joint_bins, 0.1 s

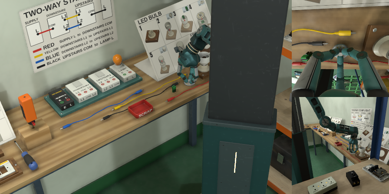R joints -31 16 61 42 -73 90, 374 260 20, 0 0 -100, 34 -94 0, 10, tips 0 -12 152, 11 7 152, -12 7 152. Torso joints 829. Base. Camera -1312 -44 1240, 76 23 -61, 25 -97 -6

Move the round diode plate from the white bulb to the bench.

128 128 128 128 128 128 24 128 126 128 129 129 128 127 129 128 128 128 128 128
